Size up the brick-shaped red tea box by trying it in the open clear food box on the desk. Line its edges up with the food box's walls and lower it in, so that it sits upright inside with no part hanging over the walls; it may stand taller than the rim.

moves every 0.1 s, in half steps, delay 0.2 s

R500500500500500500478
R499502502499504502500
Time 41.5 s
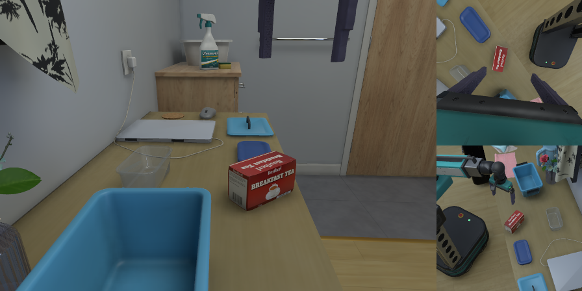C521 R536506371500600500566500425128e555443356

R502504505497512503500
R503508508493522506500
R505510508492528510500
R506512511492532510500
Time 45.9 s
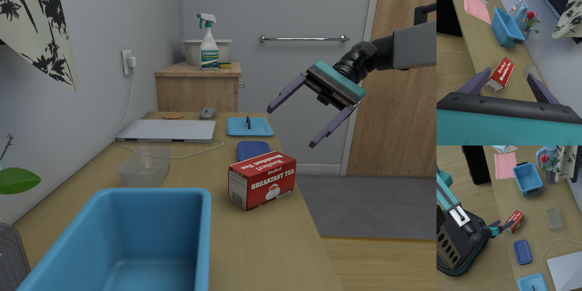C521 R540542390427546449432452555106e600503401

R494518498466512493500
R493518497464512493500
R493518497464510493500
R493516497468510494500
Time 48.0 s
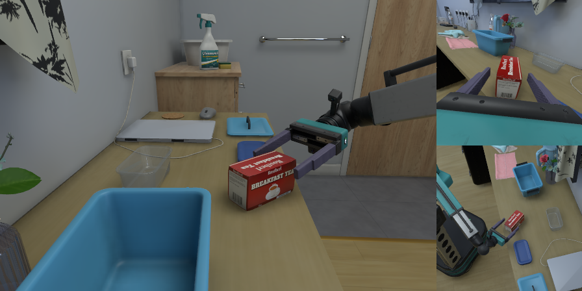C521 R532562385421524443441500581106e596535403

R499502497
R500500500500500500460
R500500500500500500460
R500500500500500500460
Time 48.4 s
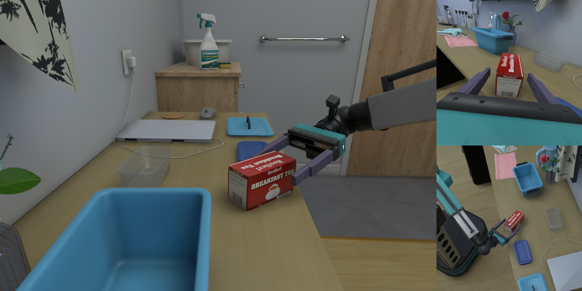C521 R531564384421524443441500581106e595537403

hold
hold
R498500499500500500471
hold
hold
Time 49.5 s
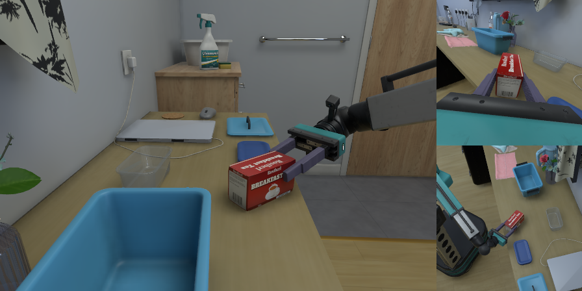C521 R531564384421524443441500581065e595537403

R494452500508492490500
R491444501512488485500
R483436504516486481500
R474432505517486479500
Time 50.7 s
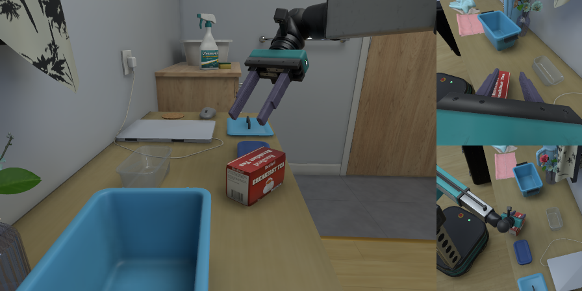C521 R515535387454568443423500563058e562486406

R510504506496500505540
R520508514491500507540
R533512521484502513540
R540516524478502517540
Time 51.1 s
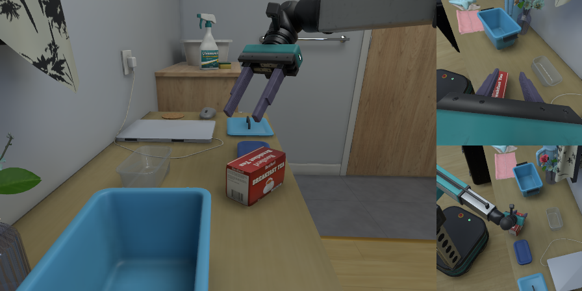C521 R515535387455569443422500562058e560486406

R541520527475502520540
R541522527474502522527
R541526522474504522500
R536528518477504521500
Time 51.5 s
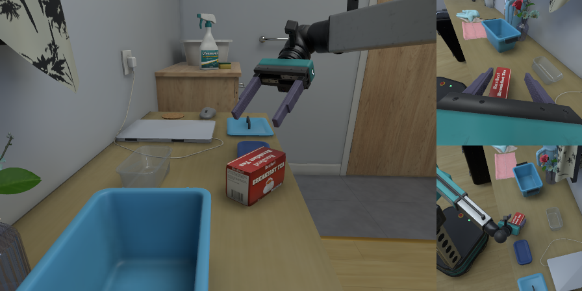C521 R523538393447554435423500563099e572498416

R527532513480502518500
R519534507483500515500
R511530504487500510500
R504522500492500505500
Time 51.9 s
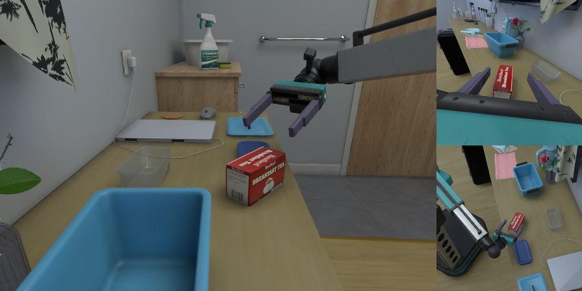C521 R530545397438533428424500565106e583516425

R501512498497500503500
R499504497
hold
hold
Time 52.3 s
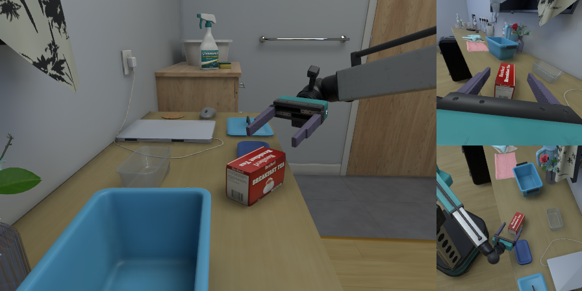C521 R532550397437524426424500565106e585526426

R500500500
hold
hold
R497514492500502500500
R494530483
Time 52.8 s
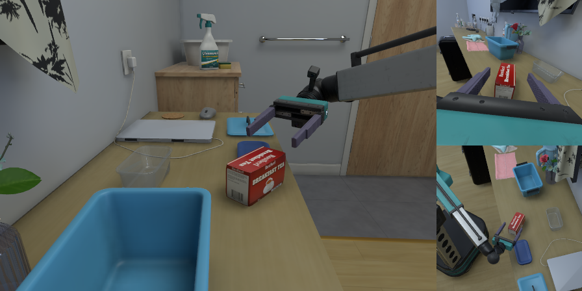C521 R532550397437524426424500565106e585525426

R492542477500504500500
R489546479
R488542480
R489536485
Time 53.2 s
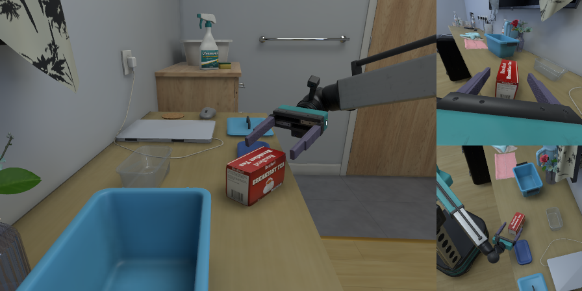C521 R530556394435524428426500567106e585530423

R491526490
R494518493
R498510495
hold
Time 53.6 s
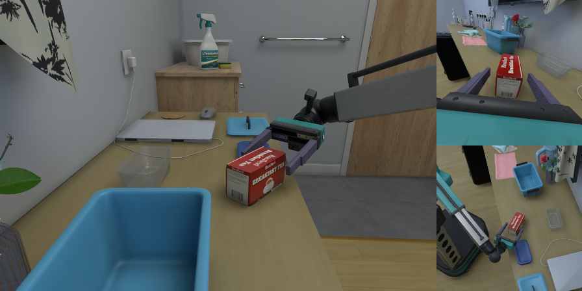C521 R528563391435524428426500567106e583537420

hold
R500500500500500500460
R500500500500500500460
R500500500500500500460
hold
R500498500500500500466
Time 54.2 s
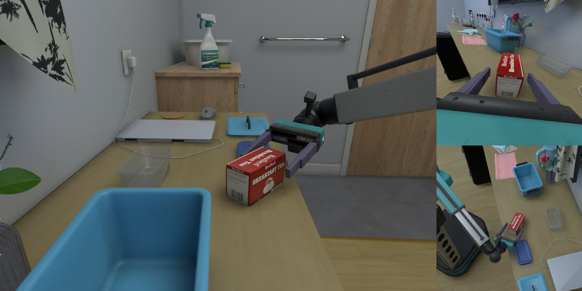C521 R528564390435524428426500567106e583538419

hold
hold
hold
hold
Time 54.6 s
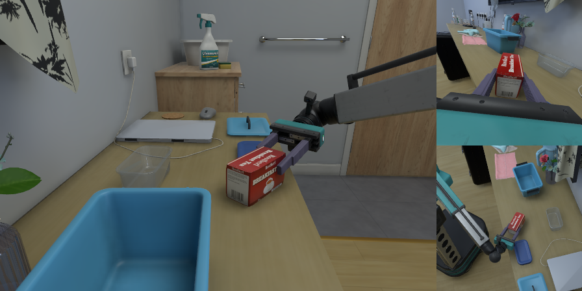C521 R528564390435524428426500567066e583538419

hold
R498500499500500500493
R498500499500500500504
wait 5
R500486500501500498500
R498468499504498495500
R494450500510494491500
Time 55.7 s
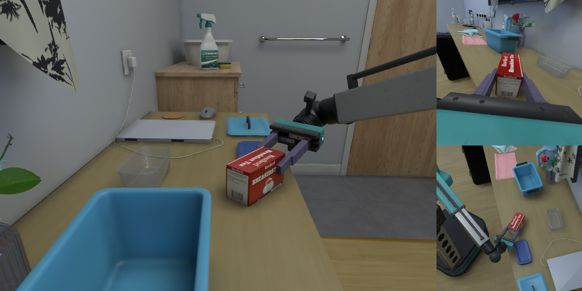C521 R528564390435524428426500567065e583538419

R489438500516490487500
R480432501522488483500
R471430502525486480500
R463434503527486480500
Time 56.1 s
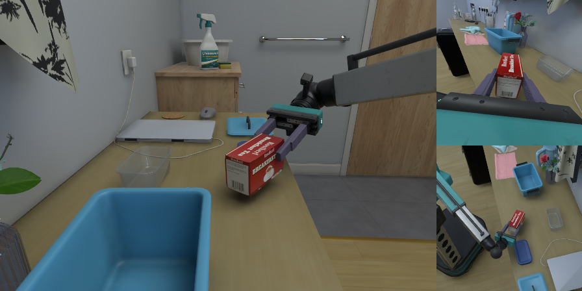C521 R527555390440534428423500564065e579524419

R458442503527486480500
R452452503528486483500
R447458503528486483500
R445464504528486483500
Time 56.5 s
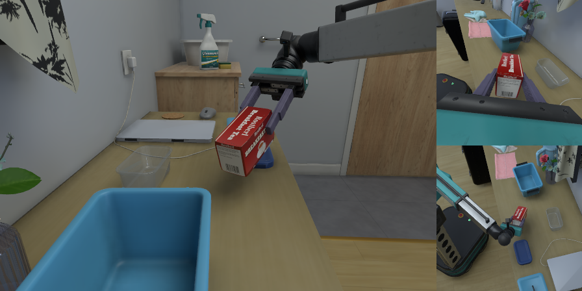C521 R520541391455557431417500555065e564498418

R443470504530486484500
R443474504531486486500
R441478503531486486500
R441482503531488486500
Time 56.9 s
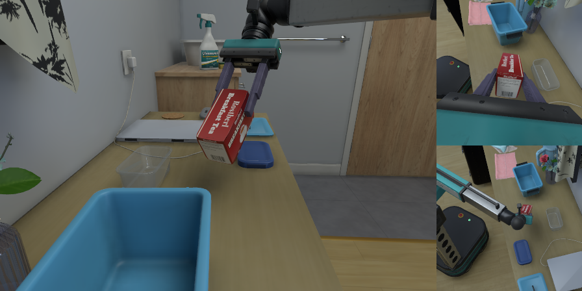C521 R508533392471576442411500546065e544480412

R442486501531486486500
R442488501532486489500
R441490503532486489500
R442494501532486489500
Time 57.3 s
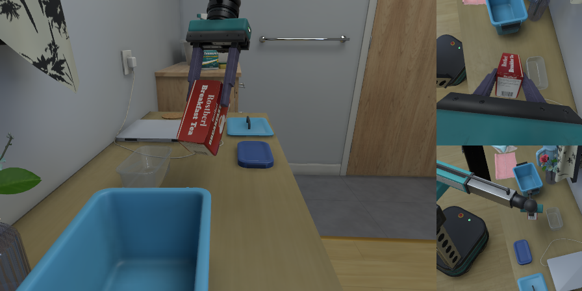C521 R495529392485590460407500536065e524468402

R439496502533486491500
R437498501533486493500
R437502501533486493500
R437506501534486494500
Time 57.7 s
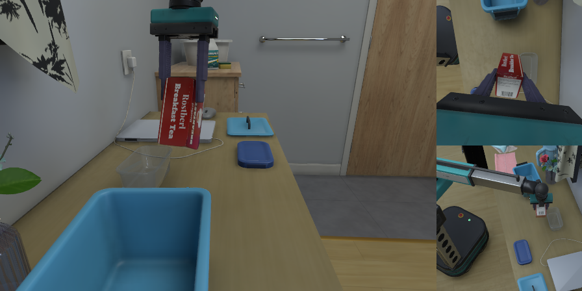C521 R482528393496598483403500526065e505462389

R437508501534486494500
R441510503530488494500
R447512503525490497500
R463512503520492499500
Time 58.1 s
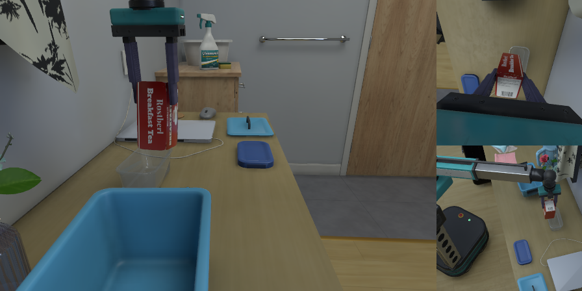C521 R469529393501600508401500516065e489462375

R476510501513494499500
R487506499
hold
hold
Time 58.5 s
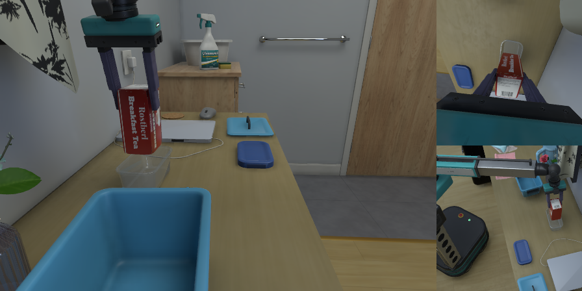C521 R460532394502597523400500509065e481466366

hold
R500498500
hold
hold
R503494499502502501500
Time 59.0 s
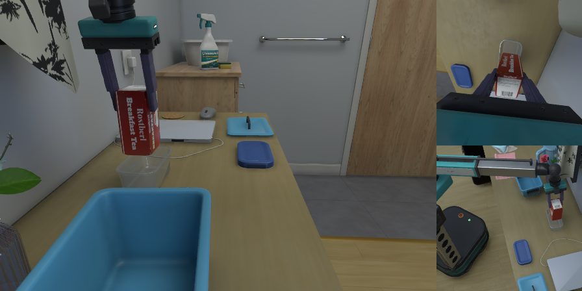C521 R459532394502597523400500509065e480466366

R507492498503506499500
R507496498501508498500
R506502500500506500500
hold
hold
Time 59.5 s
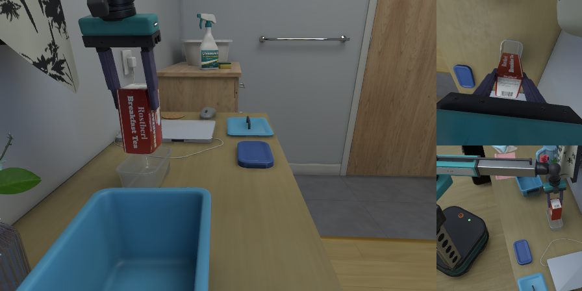C521 R460531393503597524401500513065e480465365

hold
hold
hold
R501516498
R500532500
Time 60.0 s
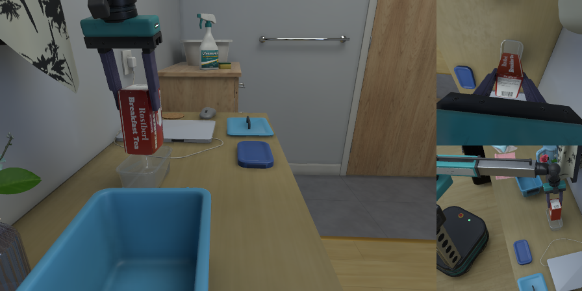C521 R461532393503597524401500514065e481466365

R500534500
R500528500
R500530500
R500536500
